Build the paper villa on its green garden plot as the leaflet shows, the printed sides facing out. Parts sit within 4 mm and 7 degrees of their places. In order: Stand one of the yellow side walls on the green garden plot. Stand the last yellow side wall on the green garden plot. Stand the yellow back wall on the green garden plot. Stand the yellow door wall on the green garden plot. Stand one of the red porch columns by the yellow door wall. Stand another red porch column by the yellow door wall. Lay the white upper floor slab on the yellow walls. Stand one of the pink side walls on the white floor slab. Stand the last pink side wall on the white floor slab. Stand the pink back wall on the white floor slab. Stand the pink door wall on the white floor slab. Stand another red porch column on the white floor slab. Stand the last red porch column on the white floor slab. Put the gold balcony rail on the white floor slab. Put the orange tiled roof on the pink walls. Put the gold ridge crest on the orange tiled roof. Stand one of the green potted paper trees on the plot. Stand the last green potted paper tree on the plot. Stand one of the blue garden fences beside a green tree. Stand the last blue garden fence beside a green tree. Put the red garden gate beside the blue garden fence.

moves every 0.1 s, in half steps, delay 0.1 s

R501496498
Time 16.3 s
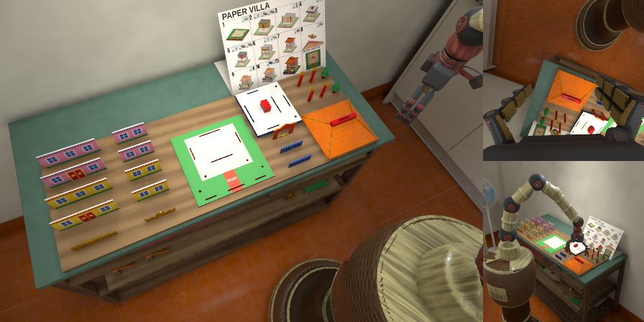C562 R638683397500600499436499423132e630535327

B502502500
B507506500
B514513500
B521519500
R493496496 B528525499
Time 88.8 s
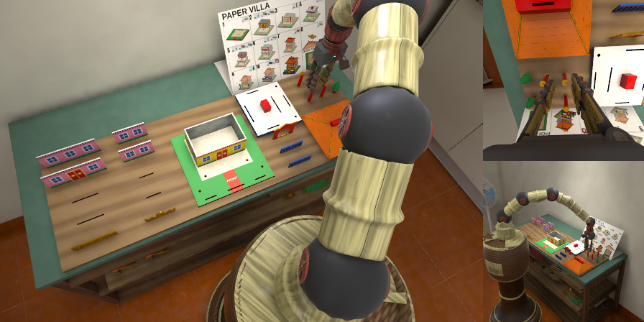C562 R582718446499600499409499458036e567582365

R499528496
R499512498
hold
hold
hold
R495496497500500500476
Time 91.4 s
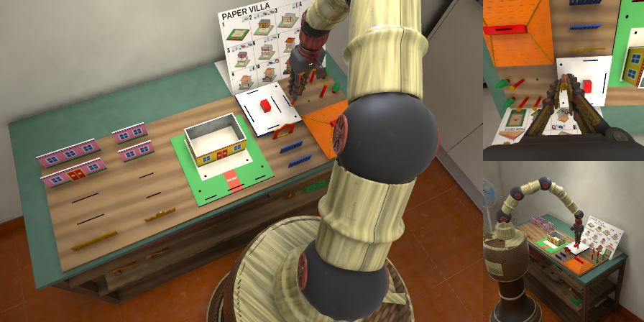C562 R558708426501600500409501458013e555563354

R414476419
R412474420
R412474420
R412474420
R412476420
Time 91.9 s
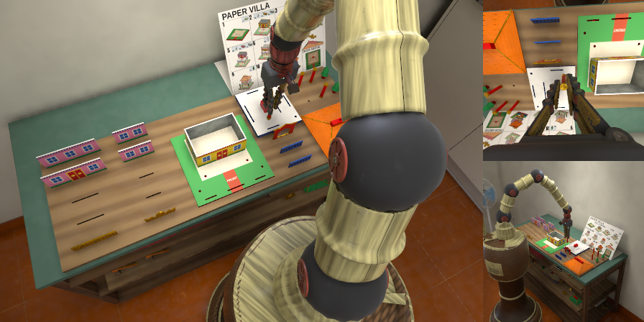C562 R536702406501600500409501458013e543551342

R412476420
R412476420
R411474418
R412474420
R410476420
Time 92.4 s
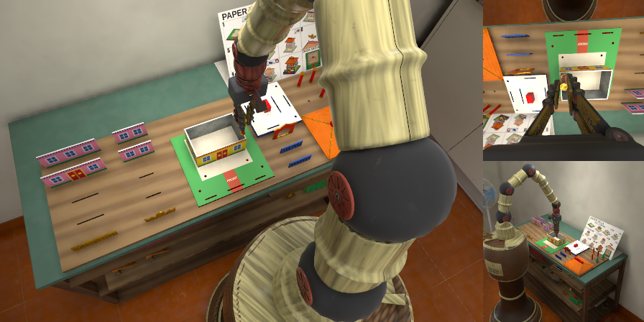C562 R516697389501600500409501458013e532542329

R412480420
R415490425
R423506431
R437530441
R452552456
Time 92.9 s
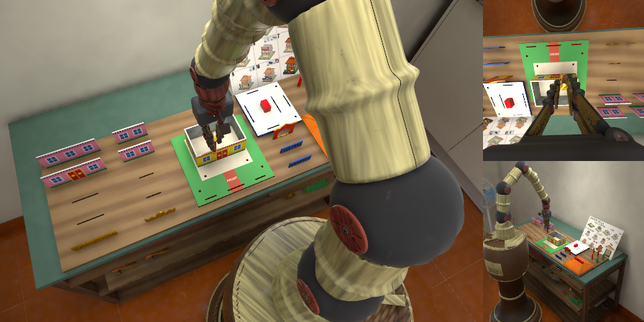C562 R493695368501600500409501458013e522538318

R469572472
R483584484
R493582492
R499570498
R502548499
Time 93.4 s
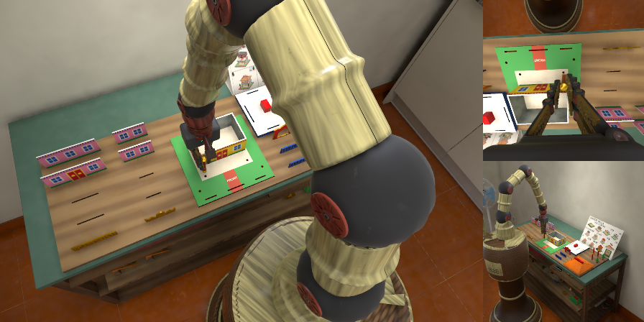C562 R487714363501600499409501458013e512548324

R502530499
R502512499
R502504499
hold
hold
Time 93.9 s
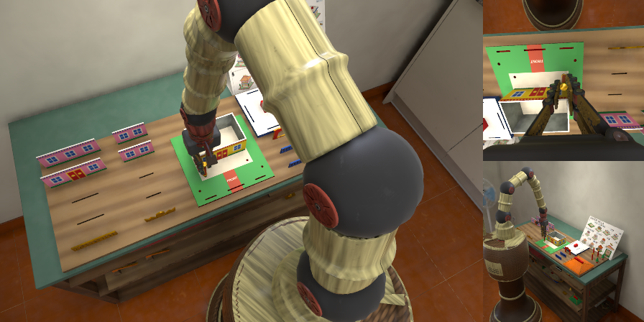C562 R487720363500600499409500458013e510554329

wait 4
R504500499
R504502499
R502504499
R500504500
R501504498
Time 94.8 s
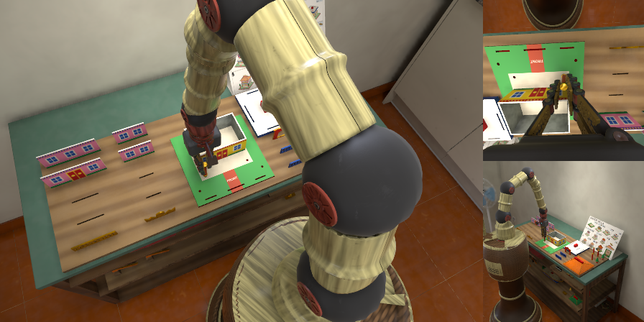C562 R487721363500600499409500458013e510555329

R501506498
R499508498
R499508498
R501506498
R501504498
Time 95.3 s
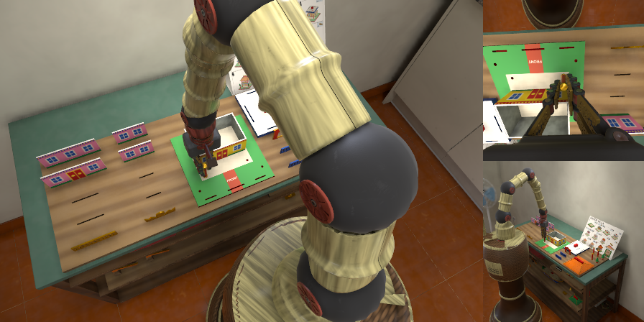C562 R487723363500600500409500458013e509556330

R502500499
hold
hold
R501498498500500500518
hold
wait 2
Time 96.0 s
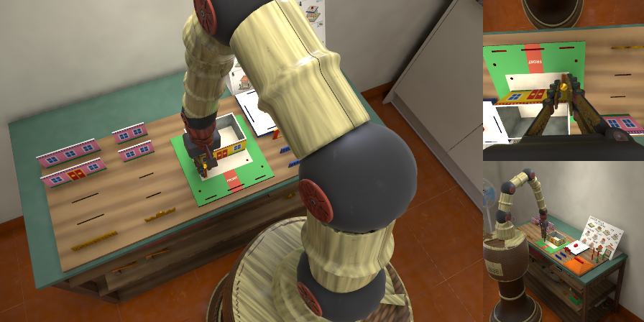C562 R487724363500600499409500458014e508557331

hold
hold
hold
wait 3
R502484499501500502504
R502468499
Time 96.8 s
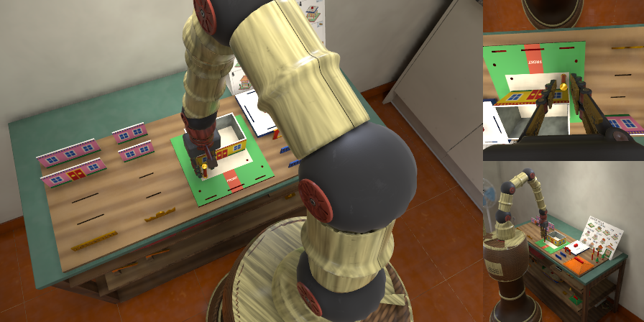C562 R487724363500600499409500458032e508557331

R505448503
R515440508
R535444527
R558458548
R577478565499500498500
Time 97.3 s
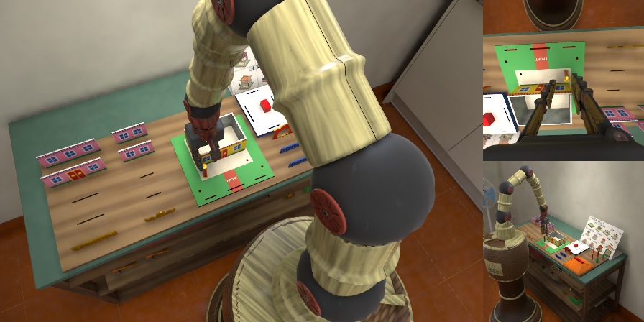C562 R490713365499600500409499458036e514549326

R589492574
R593498577
R593498577
R593498575
R593498575
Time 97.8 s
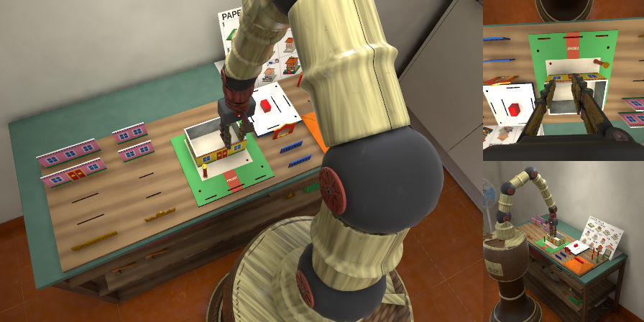C562 R511711383499600499409499458036e528550334

R593498575
R593498575
R593498575
R592498577
R591498575
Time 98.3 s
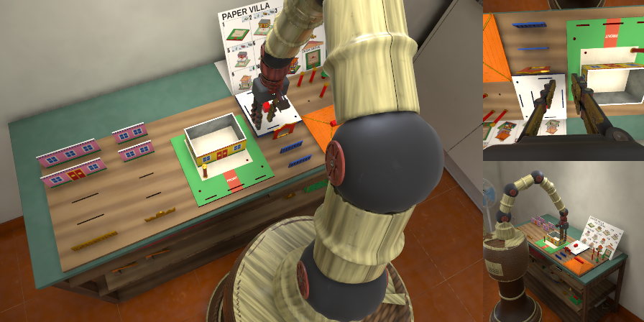C562 R534711403499600499409499458036e541555344

R593498575
R593496575
R592498573
R591498575
R590498573
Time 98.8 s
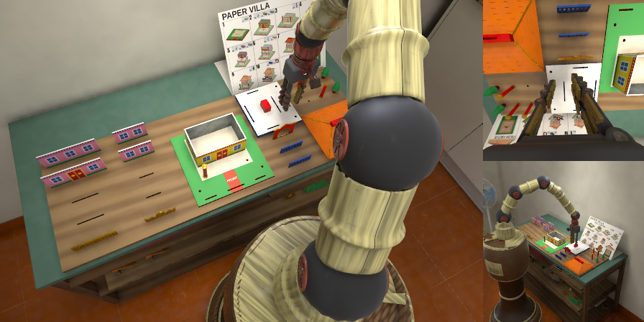C562 R557711422499600499409499458036e554563353

R591496575
R590498573
R590500573
R589504570
R576516561
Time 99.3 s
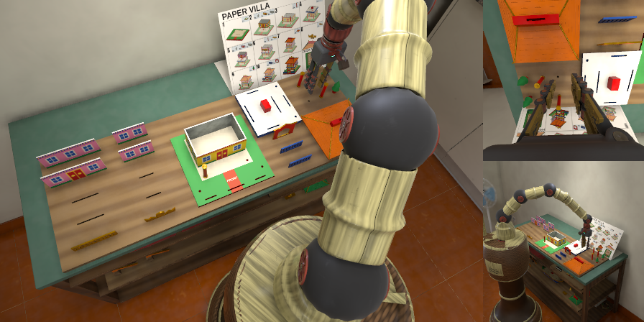C562 R580712442499600499409499458036e566575362

R559532545
R533546526
R514552511
R500544500
R499528496
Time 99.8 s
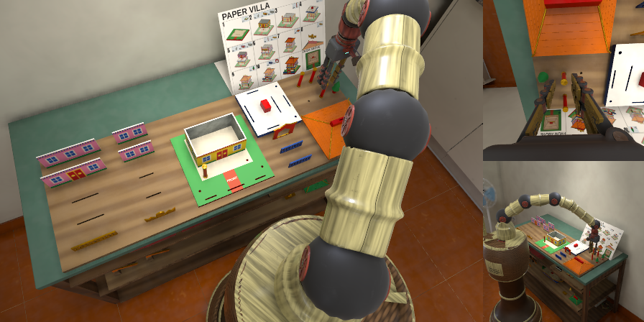C562 R593721453499600499409499458036e573591369

R499510496
hold
hold
hold
R499498496500500500477
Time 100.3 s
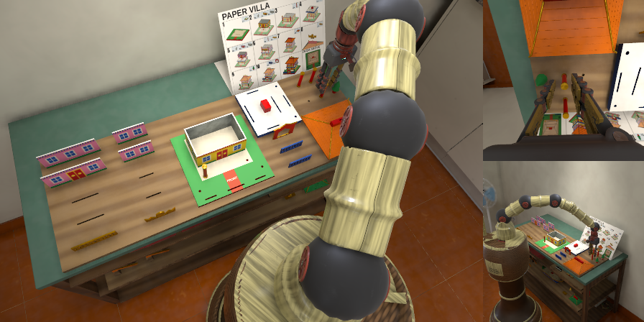C562 R593725452500600500409499458036e573593369

hold
hold
hold
hold
hold
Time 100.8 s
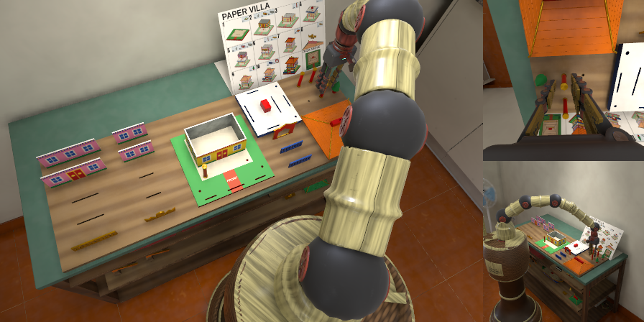C562 R593725452500600499409499458030e573593369

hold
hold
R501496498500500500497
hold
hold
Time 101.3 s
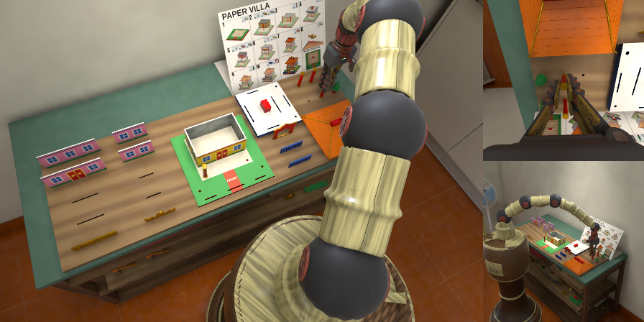C562 R593725452500600499409499458013e573594369

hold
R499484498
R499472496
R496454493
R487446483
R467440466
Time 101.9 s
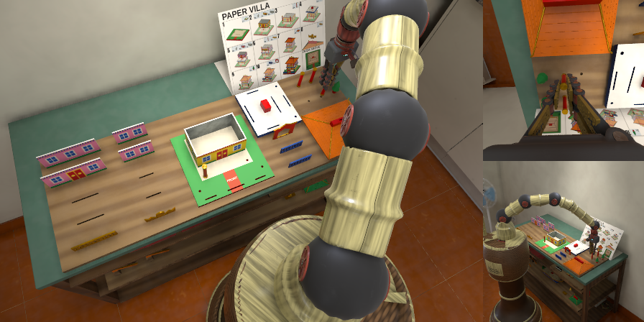C562 R592720452500600499409499458014e573590368

R448446442
R432454426
R424462420
R422470419
R422472419
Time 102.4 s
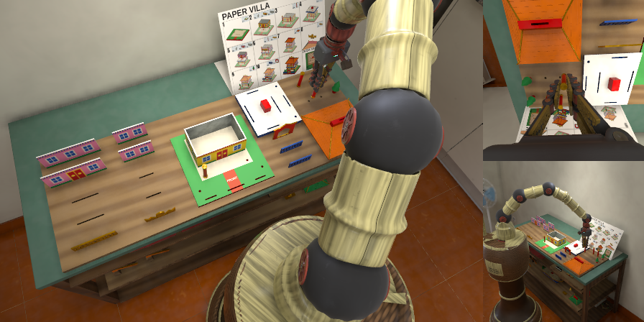C562 R578709437500600500409500458013e565571359

R422472419
R421470417
R421470417
R421470417
R422472419
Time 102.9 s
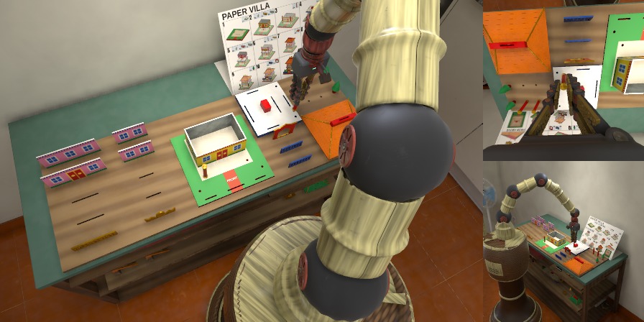C562 R558702417500600500409500458013e555556347

R424472418
R422472419
R421472417
R422474421
R427482423
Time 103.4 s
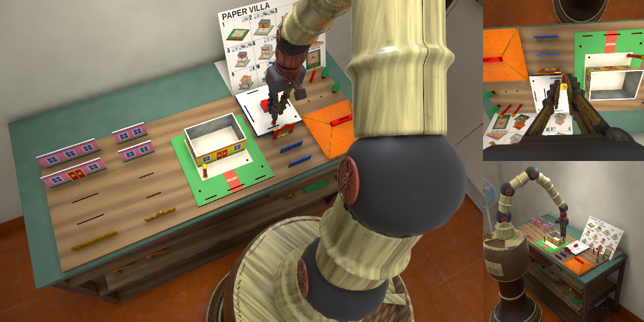C562 R538696396501600500409501458013e545544333

R434498432
R443514442
R455534453
R466550464
R478568475
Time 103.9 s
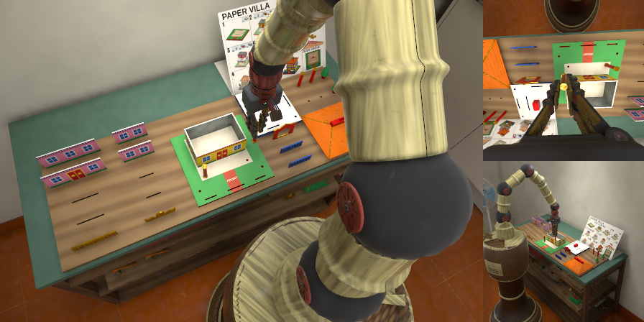C562 R524699382501600500409500458013e537541326

R489578484
R496576493
R499562496
R499542496
R501526496
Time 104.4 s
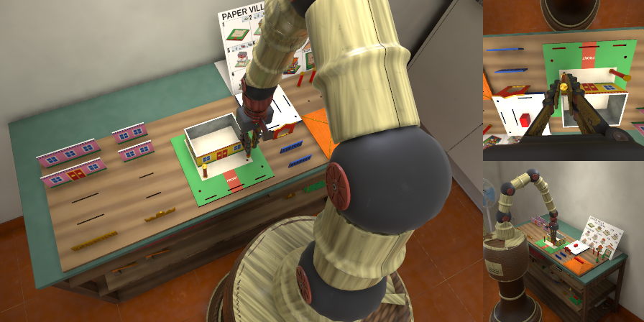C562 R522717380500600499409500458013e533552336

R501512496
hold
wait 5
R499498498
hold
R499502498
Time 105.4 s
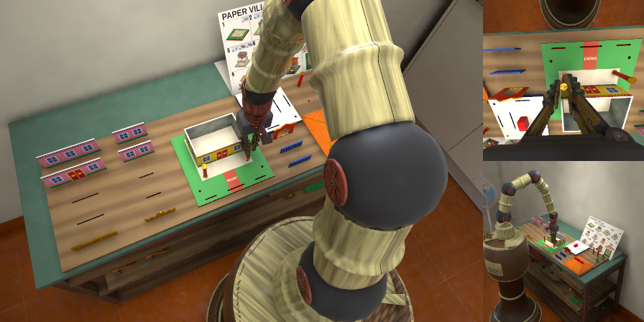C562 R522720379500600499409500458013e532555338

R499502498
R499504498
R499504498
R501508496
R501508496
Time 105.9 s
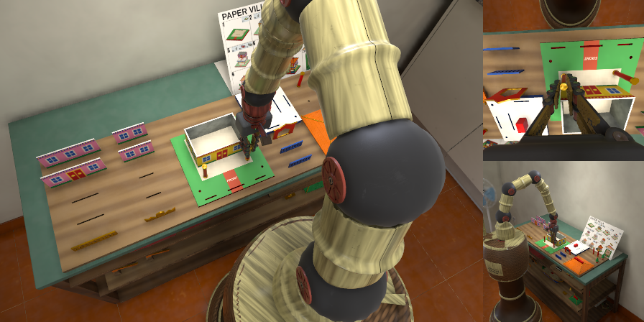C562 R522722379500600499409500458013e532556339

R499508496
R499506496
hold
hold
hold
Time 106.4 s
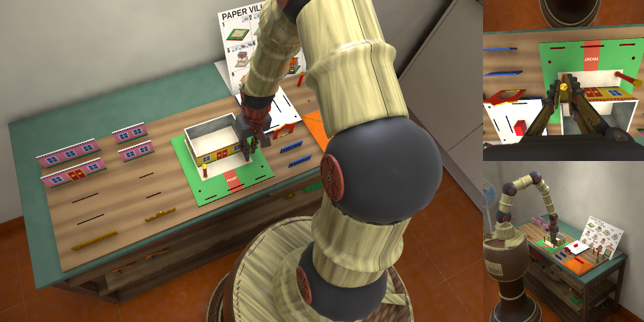C562 R521724379500600499409500458013e531558340

R501498498500500500519
hold
hold
hold
hold
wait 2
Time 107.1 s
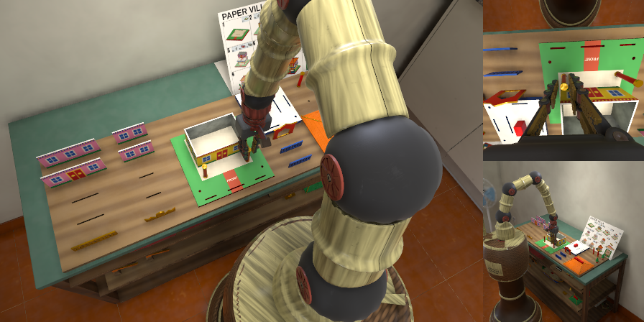C562 R522724379500600499409500458028e531558340

hold
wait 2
R499484498502500499540
R499470498502500499540
R501452502501500502540
R504444507500500500540
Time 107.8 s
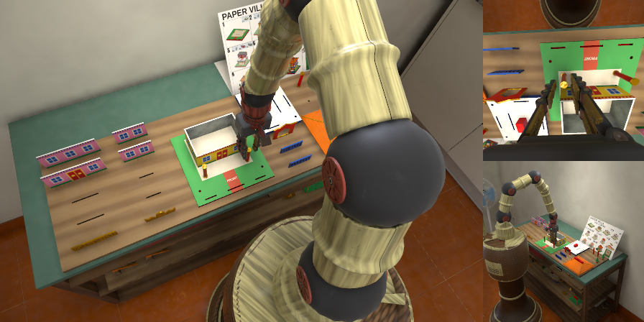C562 R521721379500600500409500458032e532556339

R511444530500500500540
R518458553500500500540
R526474580498500501539
R530488595
R532496603
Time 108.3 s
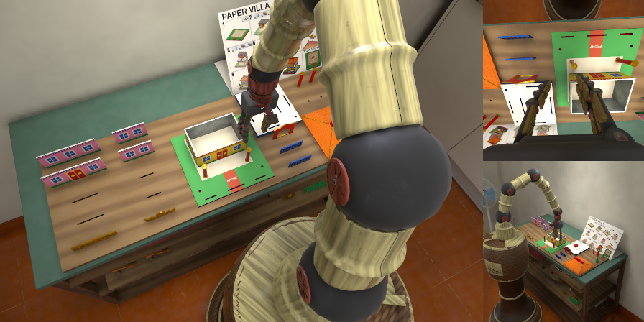C562 R525711392500600499409499458062e535551337

R532500603502500499500
R532500601
R531500599
R530504593
R527512584
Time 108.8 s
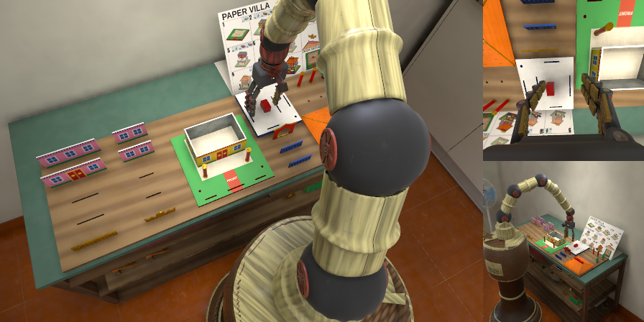C562 R533712418499600499409499458080e540561350

R520524561
R514530542
R508528519
R502520508
R499508498
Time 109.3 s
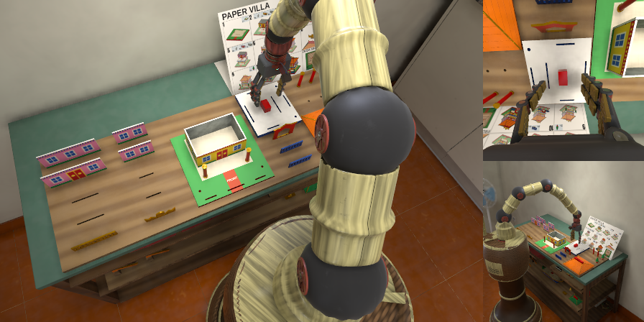C562 R537719431500600499409499458080e543572359

hold
R501496498
hold
hold
R499506498
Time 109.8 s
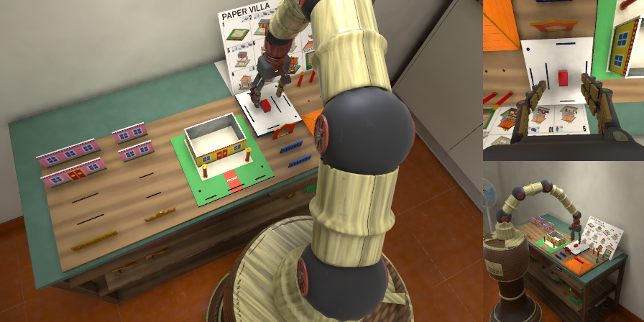C562 R537720431500600500409500458080e543573360

R499520498
R501534496
R501542498
R503540495
R501528498
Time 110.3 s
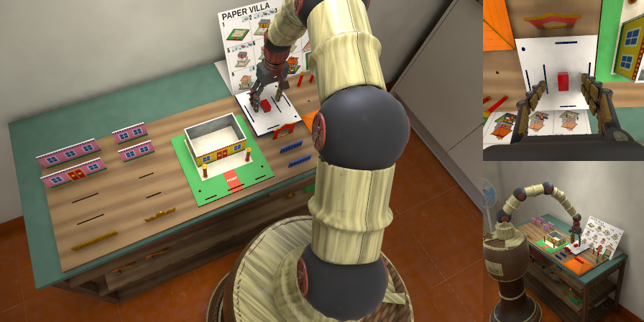C562 R537728431500600499409499458080e542578362

R501512498
hold
hold
R501496496
hold
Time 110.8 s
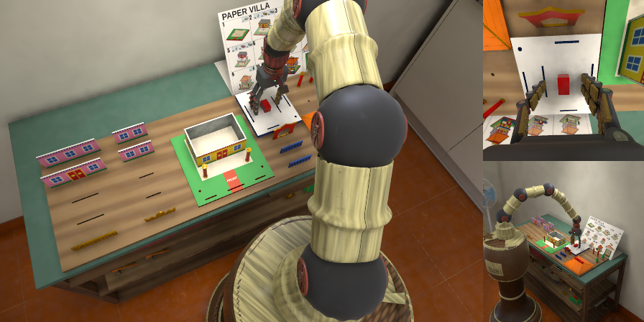C562 R537731431500600500409500458080e543581363

R499496496500500500460
R499496498500500500460
R499496498500500500460
R501496498
hold
R501496496500500500460
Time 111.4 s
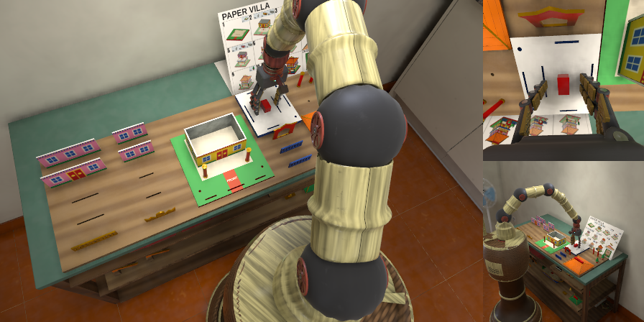C562 R537731431500600499409500458070e542581363

R499496498500500500460
R499496498500500500464
hold
hold
hold
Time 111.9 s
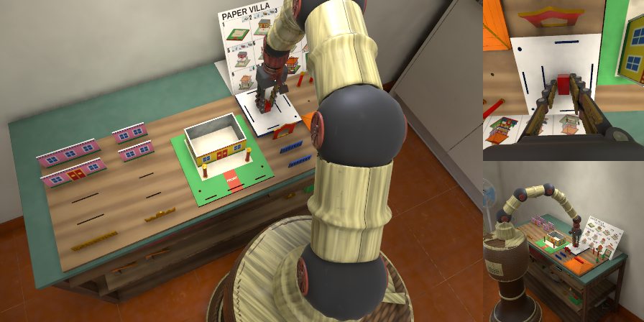C562 R537731431500600499409499458026e542581363

R501496496502500499495
Re500500515
hold
hold
hold
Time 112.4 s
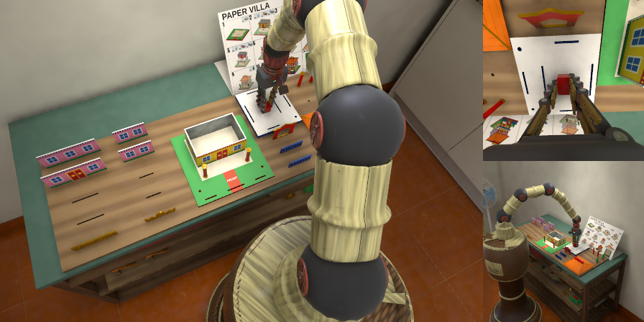C562 R537731431500600500409500458023e542580364

R499486498
R499474498
R499454498500502500500
R501440498500506500500
R501418498500520500500
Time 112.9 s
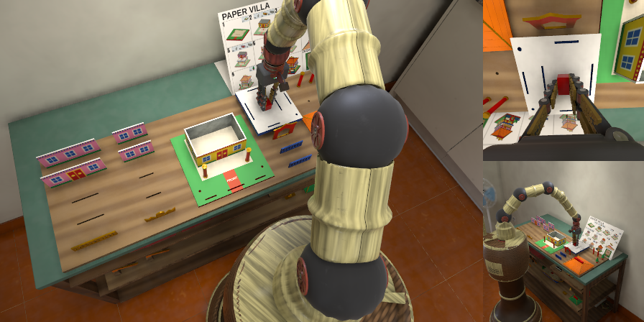C562 R537726431500600500409500459023e542577362

R498408494500532500500
R491404490500544500500
R482414480498552501500
R471428471498554501500
R461444459498554501500
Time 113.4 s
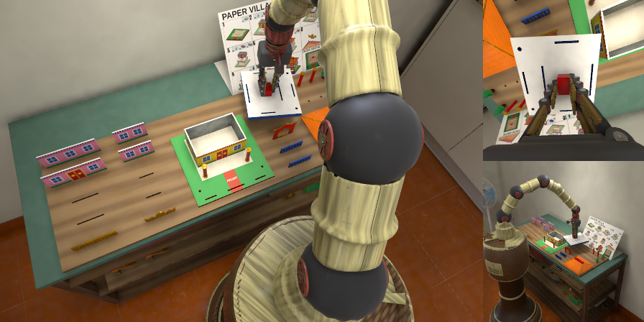C562 R536706429500600501401500486023e542563354

R449460446498556501500
R440474438500560500500
R432488432500562500500
R430496431500564500500
R432502431499564502500
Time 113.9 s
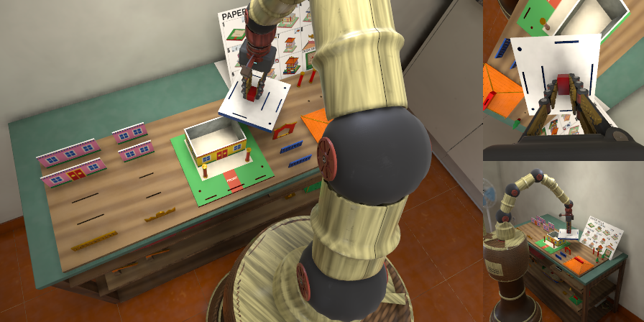C562 R521698415501600500409501541023e535553344

R432504431499564502500
R431506429499564502500
R429508429500562500500
R432514432500554500500
R438524439499540502500
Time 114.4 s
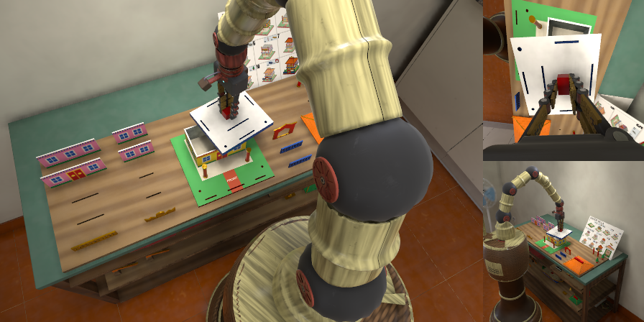C562 R503700398501600500444501583023e526549336

R457536452499524502500
R475542472499512502500
R490536486
R499526496
R501512498
